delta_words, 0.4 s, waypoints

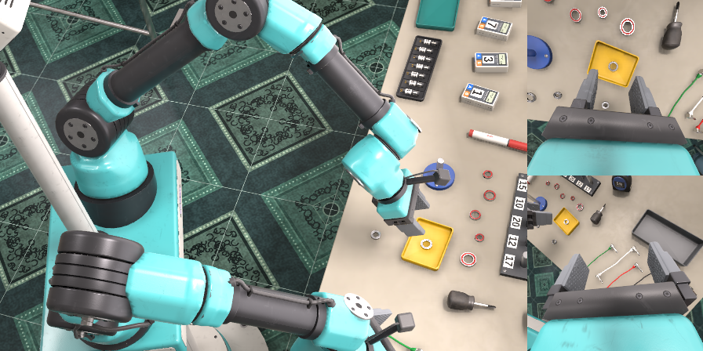R 65 1313 545, 64 68 36, 46 4 -89, 94. L 132 1438 860, 47 88 -12, -26 1 -97, 51. Camera 1546, -10 82 56, 99 12 0

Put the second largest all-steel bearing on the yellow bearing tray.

R right 0 L left 7 up 12 away 2 tipaway 0
